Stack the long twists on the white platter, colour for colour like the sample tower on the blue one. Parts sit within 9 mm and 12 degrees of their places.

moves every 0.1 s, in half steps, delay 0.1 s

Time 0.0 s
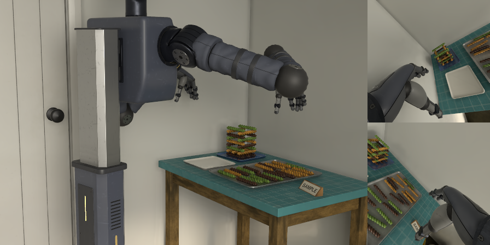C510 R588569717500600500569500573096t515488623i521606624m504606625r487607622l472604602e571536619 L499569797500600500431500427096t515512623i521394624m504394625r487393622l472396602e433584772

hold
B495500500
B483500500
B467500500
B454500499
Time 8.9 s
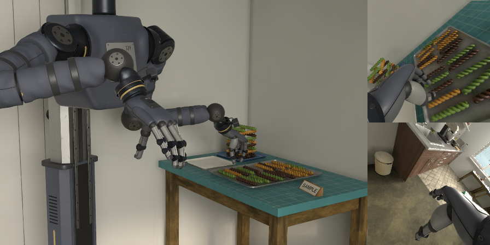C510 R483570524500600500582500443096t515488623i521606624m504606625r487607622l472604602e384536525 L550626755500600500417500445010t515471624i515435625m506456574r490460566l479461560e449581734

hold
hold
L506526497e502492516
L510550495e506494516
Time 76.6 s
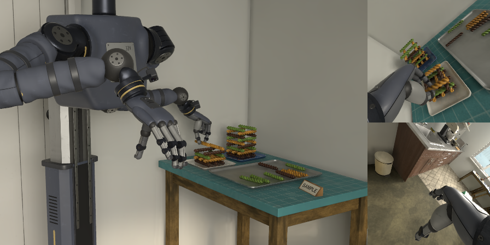C510 R483570525500600500582500443096t515488623i521606624m504606625r487607622l472604602e384536525 L516614790500600500415500447004t515467624i516442625m507455563r490458556l478458550e426565738

L502534500
L500532500502498500500
L500520500t501491498i501508498
L500512500t500497499i500503499
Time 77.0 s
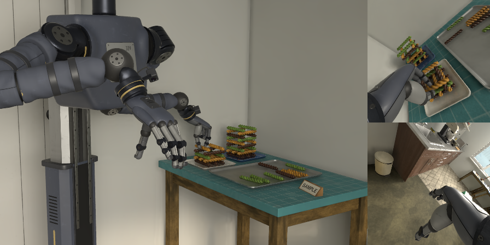C510 R483570525500600500582500443096t515488623i521606624m504606625r487607622l472604602e384536525 L516620790500600500416500446004t515467624i516442625m507455563r490458556l478458550e427567736

Lt500501500i500499500
L500502500t500502500i500498500
L500500500t500503500i499497500
L500484500t500503500i499497500
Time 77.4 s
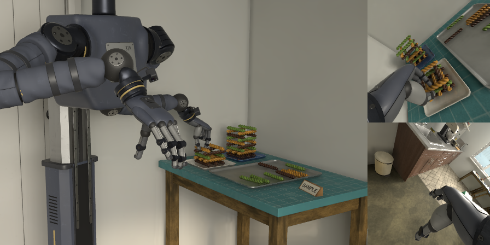C510 R483570525500600500582500443096t515488623i521606624m504606625r487607622l472604602e384536525 L516620790500600500416501446007t515470624i516440625m507455563r490458556l478458550e427568736

L504464496
L516454476500498500500t501500500i500497500m500501505r500500503l500502503
L531458453m500501504r500501504l500501503
L553480426500496500500i500498500m499501507r500502507l501502506
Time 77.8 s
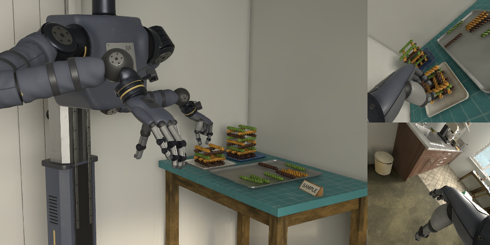C510 R483569525500600500582500443096t515488623i521606624m504606625r487607622l472604602e384536525 L519612785500600501416501445010t515471624i515436625m507456566r490458558l478460553e427567737

L567504407500494500500m499500504r500500504l501501503
L572520398498492500500m500499504r500500504l500500502
L570526398498492502500m500500502r500500502l500500502
L570530398500494500500m500500502r500500502
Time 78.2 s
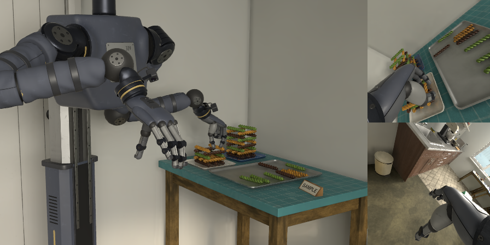C510 R483570525500600500582500443096t515488623i521606624m504606625r487607622l472604602e384536525 L534615763500600500419500441010t515471624i515435626m506456571r490459564l478460557e437579729

L570534400500494500500m500500502r500500502e554536476
L568538401500494500500m500500502r500501501l500500502e550514515
L567538405500494500500m500500502r500501501e554502539
L561538409500492500500e563508526
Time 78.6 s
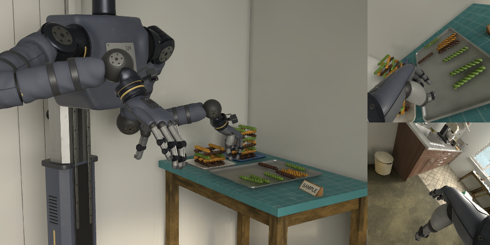C510 R483570524500600500582500443096t515488623i521606624m504606625r487607622l472604602e384536525 L549623741500600500422500437010t515471624i515435626m506456573r490460566l478461559e449584730

L558536418500492500500l501500501e566518497
L547528433e554522480
L533518450498496500500e541514486
L515510472e522504496
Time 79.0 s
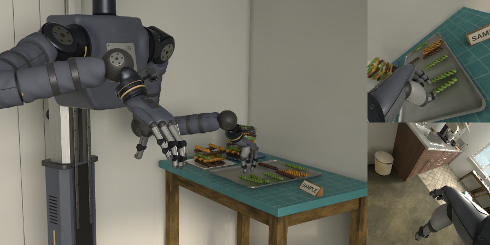C510 R483570524500600500582500443096t515488623i521606624m504606625r487607622l472604602e384536525 L559629727500600500425500434010t515471624i515435626m506456574r490460566l479461560e461587728

Le508500501
L500500500
hold
L500502500
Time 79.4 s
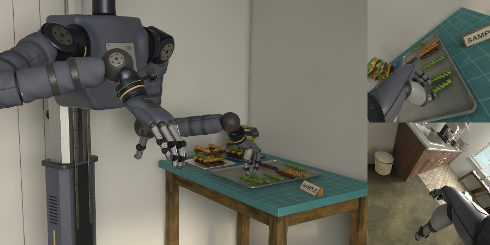C510 R483569525500600500582500443096t515488623i521606624m504606625r487607622l472604602e384536525 L559629726500600500425500433010t515471624i515435626m506456574r490460566l479461560e462588728

L500514500
L498526500
L500528500500498500500
L500524500t500496500i500504500
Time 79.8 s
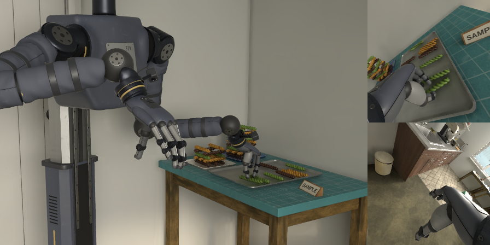C510 R483569525500600500582500443096t515488623i521606624m504606625r487607622l472604602e384536525 L559634725500600500426500433010t515471624i515435626m506456574r490460566l479461560e461588726

L500516500i500505500
L500508500t499496500i500505500
Lt500496500i501506500
L498500500t500501500i501503500
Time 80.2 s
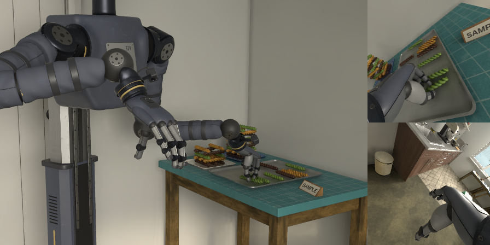C510 R483569524500600500582500443096t515488623i521606624m504606625r487607622l472604602e384536525 L559636726500600500426500433005t515467624i515439626m506456574r490460566l479461560e461588726

L498486500t500496499i501506498l500500499
L496468504500498500500t501491497i501509496m500500497r500500497l500500497
L488454523500486500500t501487496i501510496
L475448547500472500500m500500497r500500497l501500497
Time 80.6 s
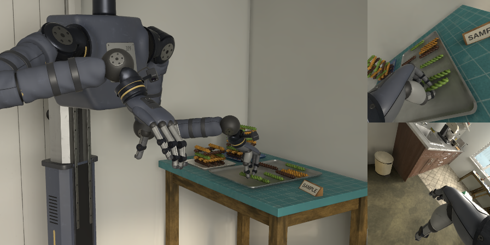C510 R483570525500600500582500443096t515488623i521606624m504606625r487607622l472604602e384536525 L558630728500600500429500430003t515467624i516442625m506456572r490460564l479461557e461588726

L461450572500460500500m500500497r500500497l501499498e486496503
L451456591500452500500i502510497m500500497l501499498e484488518
L446462600500450500500m500500497r500500497l500500498e484488522
L446466602502450502500e489492513
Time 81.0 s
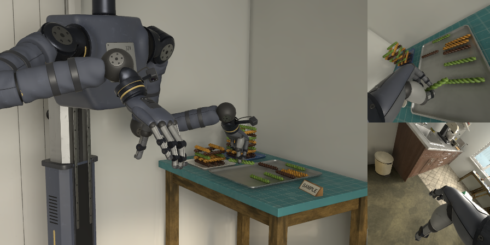C510 R483570525500600500582500443096t515488623i521606624m504606625r487607622l472604602e384536525 L548620746501600500456500410003t515466624i516441625m507456568r490460561l479460555e457586729

L446470602500450502500m500500497r500499497l500500498e495496507
L446472602500450500500e499496508
L444474602502450500500e505496510
L444476604502450502500t502489497m500500497r499499498l500499498e511494513
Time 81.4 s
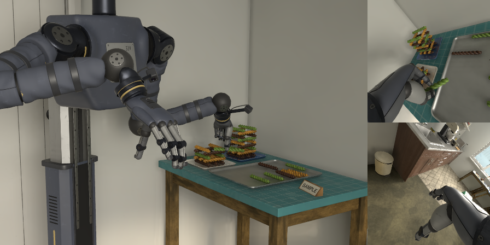C510 R483570524500600500582500443096t515488623i521606624m504606625r487607622l472604602e384536525 L537614768501600500492500400003t515466624i516441625m507456565r491459558l479460553e456585731

L444480604500450502500e516492518
L446482602500450502500e520492522
L450486598502450500500m500499499r500498499l500499499e525492524
L453492589502450500500e529490525
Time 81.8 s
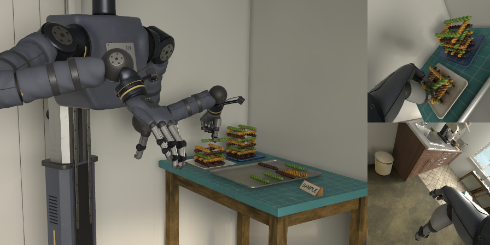C510 R483570525500600500582500443096t515488623i521606624m504606625r487607622l472604602e384536525 L525610790500600500529500404003t516466624i516441625m507455563r490458556l478459551e461584735

L461498570500456502500
L473504551500464502500
L487506527502480500500
L497502508502494500500
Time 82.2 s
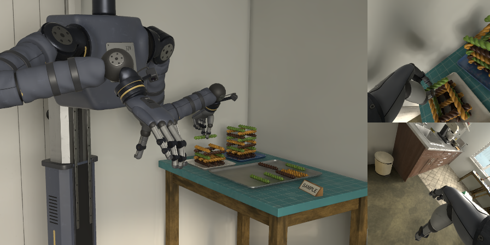C510 R483569525500600500582500443096t515488623i521606624m504606625r487607622l472604602e384536525 L519610802500600500553500415003t516466624i516441625m507455562r490457556l478458551e466582738

hold
L500498498
L500502500
L500518500
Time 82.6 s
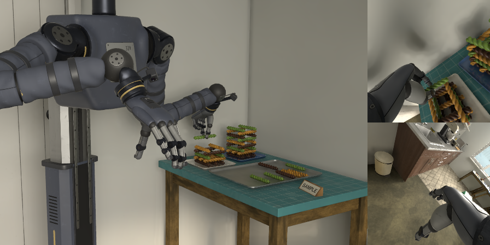C510 R483570524500600500582500443096t515488623i521606624m504606625r487607622l472604602e384536525 L519610802500600500553500415003t516466624i516441625m507455562r490457556l478458551e466582738

L500532500
L500530500
L500520500t502492498i501508498
L500512498t500497499i500503499
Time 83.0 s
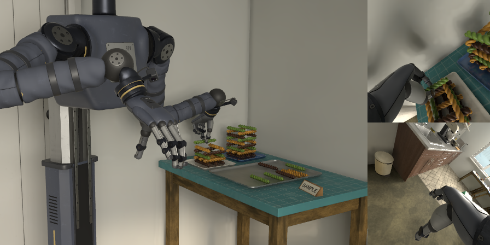C510 R483570525500600500582500443096t515488623i521606624m504606625r487607622l472604602e384536525 L519616802500600500553500415003t516466624i516441626m507455562r490457556l478458551e466583737

L500506500t500501500i500499500
Lt500502500i500498500
L500498500t500503500i500497500
L500482500t500503500i500497500
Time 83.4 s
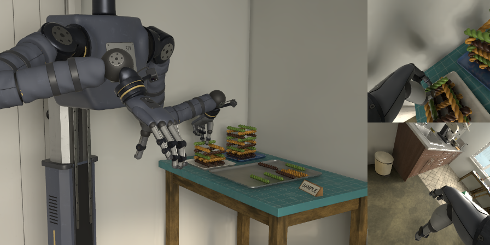C510 R483570525500600500582500443096t515488623i521606624m504606625r487607622l472604602e384536525 L519616802500600500553500415007t516468624i516439626m507455562r490457556l478458551e466583736

L502464496500502500500i500497500m500500501
L516454476500516500500i499498500m500500502r500501502l500501501
L531456453500532500500m500502507r500502506l501502505e482496504
L551474425500546502500m500502505r500502504l500502504e477500494
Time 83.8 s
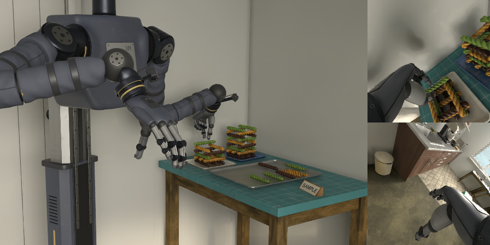C510 R483569525500600500582500443096t515488623i521606624m504606625r487607622l472604602e384536525 L522608797500600500543500410010t516470624i516436626m507455565r490458558l478459552e464583737

L563494407500554502500m500501507r500502506l501501506e482506486
L570510398500558500500m500500505r500501505e486510481
L570520396498558498500m499500505l501501504e488508483
L570524398498558498500r500500502l500500502e493506489
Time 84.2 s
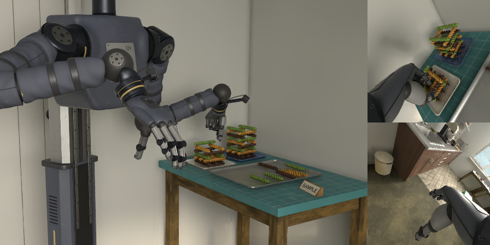C510 R483570524500600500582500443096t515488623i521606624m504606625r487607622l472604602e384536525 L536609776500600501502501400010t516470624i515435626m507457573r490460565l479461558e461584734

L568528399498556500500r500500501l500500501e497504492
L568532399500556500500r500500501e504502496
L568536401500558498500
L569540403498558498500
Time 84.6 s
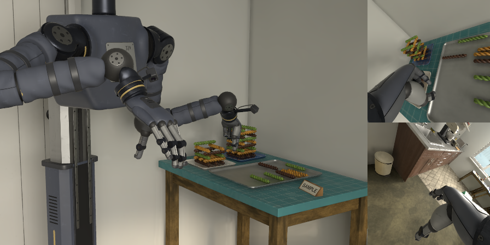C510 R483569525500600500582500443096t515488623i521606624m504606625r487607622l472604602e384536525 L551615754500600501460501408009t516470624i515435626m506457574r490460566l479461559e462585733

L567542405498558500500
L563544411498558500500e523498510
L556544420498556498500e522494516
L542540439500550498500e516492518
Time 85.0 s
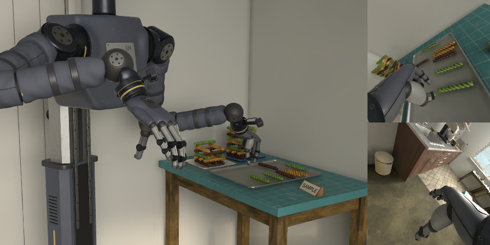C510 R483570525500600500582500443096t515488623i521606624m504606625r487607622l472604602e384536525 L564625734499600501426500433009t516470624i515435626m506457574r490460566l479461559e467585734

L528534459500540498500e510490517
L514522480498524498500
L506508495
hold
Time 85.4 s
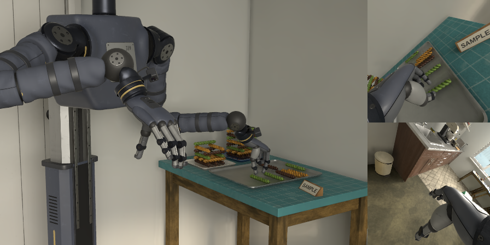C510 R483569525500600500582500443096t515488623i521606624m504606625r487607622l472604602e384536525 L568630728500600500414500449009t516470624i515435626m506457574r490460566l479461559e468583737

hold
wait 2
L500514500
L498526498
L498530498
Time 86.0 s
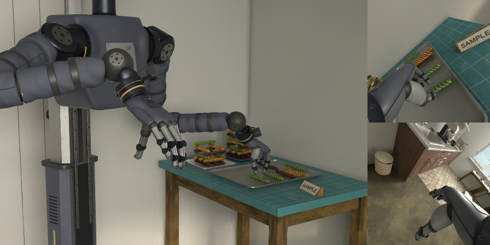C510 R483570525500600500582500443096t515488623i521606624m504606625r487607622l472604602e384536525 L568631728500600500414500449009t516470624i515435626m506457574r490460566l479461559e468584736

L500524498t499497500i500505500
L500516500t499496500i500506500
Lt500496500i501507500
L500504500t500496500i501507499
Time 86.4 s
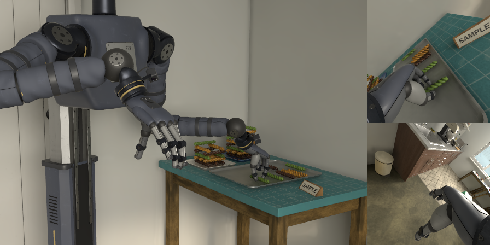C510 R483570525500600500582500443096t515488623i521606624m504606625r487607622l472604602e384536525 L568636728501600500414501449005t515468624i515439626m506457574r490460566l479461559e467584735

L500500500500500502500t500499500i500504499
L498486498t501494498i501508497m500500499r500500499l500500499
L498468502500498500500t501489496i502511496m501500497r500500497l500500497
L488456519500484500500t501487496i502511496l501500497
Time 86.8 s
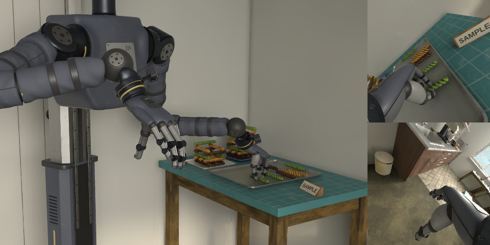C510 R483570525500600500582500443096t515488623i521606624m504606625r487607622l472604602e384536525 L568634728500600500414500449004t515468624i516442626m506457574r490460565l479461559e468584736

L474454539500468500500m500500497r500500497
L460456558500454500500m500500497r500500497l501499498
L453458569500446500500m500500497l501500498e483504490
L449458575500442502500m500500497r500500497l500500498
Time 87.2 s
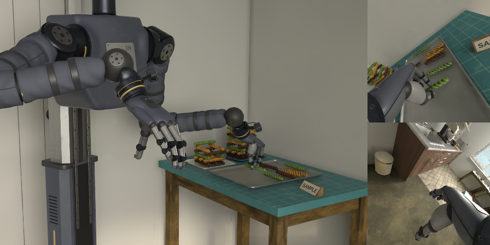C510 R483570524500600500582500443096t515488623i521606624m504606625r487607622l472604602e384536525 L561624738500600500431500428003t515467624i516442625m506456570r490460562l479460556e464585733

L448462578500442502500m500500497r500500497l500500498
L448464578500442500500
L446466578502442500500m500500497r500499498l500499498
L446468580502442502500e508502499
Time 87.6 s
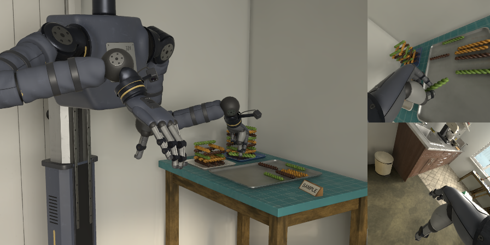C510 R483570525500600500582500443096t515488623i521606624m504606625r487607622l472604602e384536525 L550616754501600500467500405003t515467624i516442625m507456566r490460559l479460553e462586731

L448470582500442502500e515498507
L448474582500442502500t502488496m500499498r499499499l500499499e519498506
L446478582500442502500e521498506
L448486578500442500500e523498508
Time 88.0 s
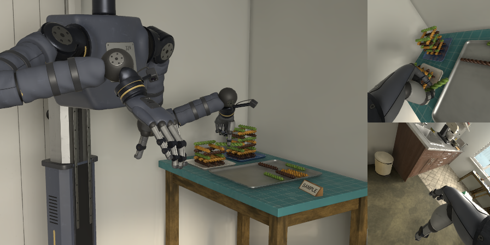C510 R483569525500600500582500443096t515488623i521606624m504606625r487607622l472604602e384536525 L538609772500600500510500401003t515466624i516442626m507456564r490459557l478459552e466586732

L453494569500444500500t502489497i502511496r500499499
L463504554502450502500
L476514537502460502500
L488512519500478502500
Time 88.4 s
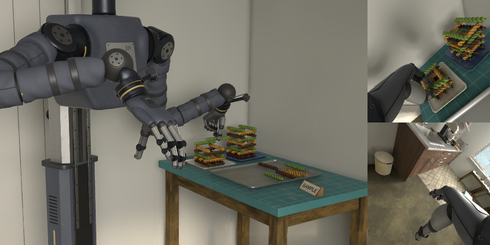C510 R483570525500600500582500443096t515488623i521606624m504606625r487607622l472604602e384536525 L529609785500600500548500412003t515467624i517442625m507455563r490458556l478458551e471586732

L497504506500492500500
hold
hold
L500516500
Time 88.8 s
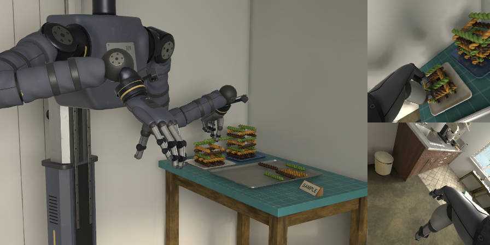C510 R483570525500600500582500443096t515488623i521606624m504606625r487607622l472604602e384536525 L528610787500600500554500416003t515467624i517442625m507455563r490458556l478458551e472586732

L500532500
L500532500
L500520500t501491498i501508498r500499499
L500512500t500497499i500503499r500499500
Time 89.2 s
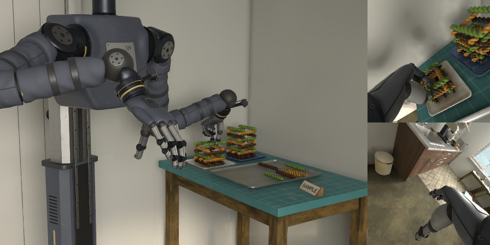C510 R483569525500600500582500443096t515488623i521606624m504606625r487607622l472604602e384536525 L528616787500600500554500416003t515467624i517442625m507455563r490458556l478458551e472587730

Lt500501500i500499500r500501500
Lt500502500i500498500r500501500
L500498500t500503500i500497500
L500482500t500504500i500497500
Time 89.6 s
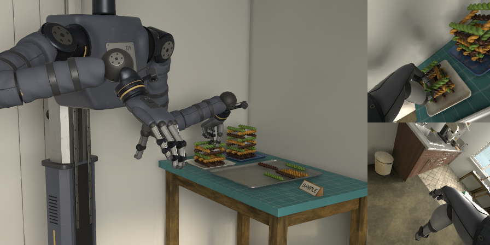C510 R483570525500600500582500443096t515488623i521606624m504606625r487607622l472604602e384536525 L528616787500600500553500415006t515469624i516440626m507455563r490458556l478458551e472587730

L504466500500502500500t500503500i499497500m500500501r500500501e500492516
L518462496500516500500t500501500i499497500m500499504r500501504l500501504
L538468494500532502500m500501504l500501503
L559480492500544500500m500501507r500501506l501502506
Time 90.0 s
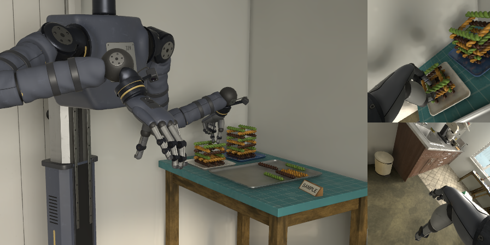C510 R483570525500600500582500443096t515488623i521606624m504606625r487607622l472604602e384536525 L531610786500600500546500411011t515471624i516436626m507455565r490459559l478459553e472585734

L575494488500552500500m500501504
L581506486500556500500m499499504r500500504l501501504
L581514486500556500500m500500502r500500502l500500502
L581518488500554498500m500500502r500500502e512486523
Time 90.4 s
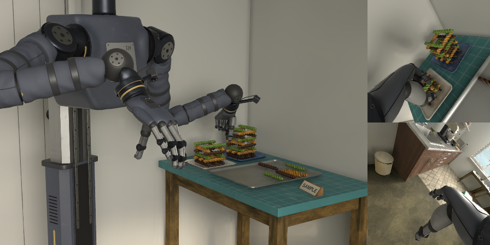C510 R483570525500600500582500443096t515488623i521606624m504606625r487607622l472604602e384536525 L547609784499600500509500400011t515471624i515435626m506456571r490460564l479461559e475583737

L581522488500554498500m500500502
L577526488500556498500m500500502
L577530488500556498500
L575536488500554498500
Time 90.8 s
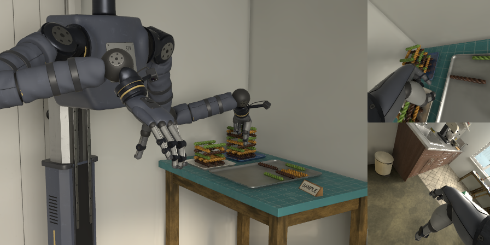C510 R483570525500600500582500443096t515488623i521606624m504606625r487607622l472604602e384536525 L564614781499600500468500405011t515471624i515435626m506456573r490460566l479461559e479579742

L571540489500554498500m500500501
L563544490500556498500
L553548491500554498500
L536544494500548498500
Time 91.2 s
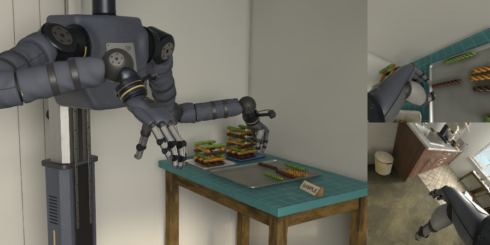C510 R483570525500600500582500443096t515488623i521606624m504606625r487607622l472604602e384536525 L579623778499600501433500426011t515471624i515435626m507456574r490460566l479461559e483576746

L520534498500540498500
L508520501500522498500
hold
hold
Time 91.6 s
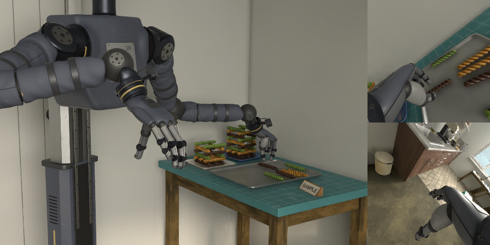C510 R483569525500600500582500443096t515488623i521606624m504606625r487607622l472604602e384536525 L583629778500600501418501443011t515471624i515435626m507456574r490460566l479461559e484574748

L500500500500500500500
L500500500
L500502500
L500514498
L502526498498502500500
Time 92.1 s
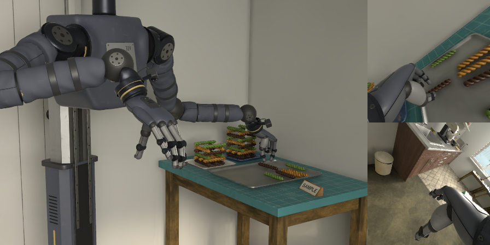C510 R483569525500600500582500443096t515488623i521606624m504606625r487607622l472604602e384536525 L583631778500600501418501443011t515471624i515435626m507456574r490460566l479461559e484574748

L500528500
L500524502t500496500i500506500
L500516500t500495500
L500506500i501507499
